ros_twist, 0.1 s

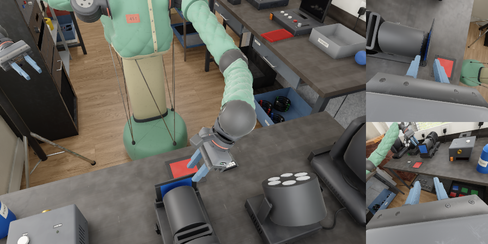R 533 -465 286, 76 53 -38, 54 -83 -10, 34. L 1029 -36 185, -1 -50 -87, -100 1 1, 34. Camera 1395 -176 788, -67 20 -72, 30 95 -2

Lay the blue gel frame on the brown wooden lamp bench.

right_twist: {linear: {x: 0.000, y: 0.000, z: 0.000}, angular: {x: 0.00, y: 0.00, z: 0.00}}
right_gripper: {position: 0.034}
left_twist: {linear: {x: 0.004, y: 0.001, z: -0.057}, angular: {x: 0.00, y: 0.00, z: 0.00}}
left_gripper: {position: 0.034}
